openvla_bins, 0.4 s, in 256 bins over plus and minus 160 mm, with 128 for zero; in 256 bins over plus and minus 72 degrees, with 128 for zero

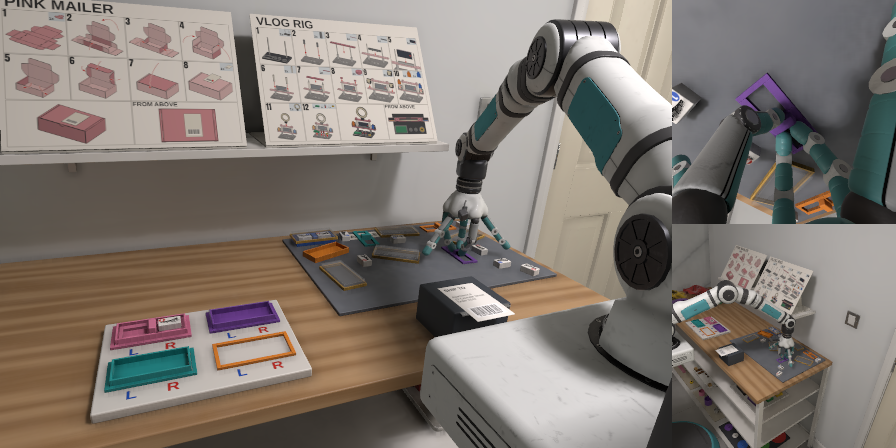R 311 60 1122, -5 94 34, -29 -34 90, 14, tips 0 -13 148, 113 -37 129, 9 12 148, -10 13 147, -111 -36 131. Base. Camera 453, 4 -94 -34

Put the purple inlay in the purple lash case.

128 128 128 128 128 128 0 128 130 127 127 128 129 128 128 127 129 126 127 128 128 128 128 128 128
